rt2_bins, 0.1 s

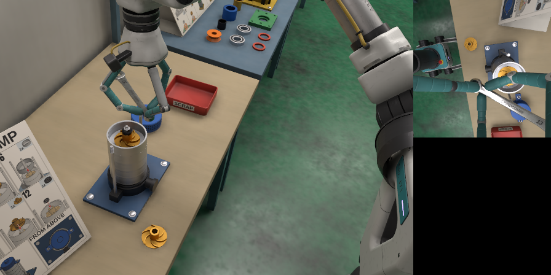R 542 -80 1042, -9 9 -99, 74 -66 -12, 11, tips 0 -11 166, 11 5 167, -11 5 167. Base. Camera 328 430 1573, 12 -69 -71, -95 -29 12

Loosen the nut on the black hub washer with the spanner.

0 114 130 130 127 127 146 255 128 128 128 128 128 128 128 128 128 128 128 128
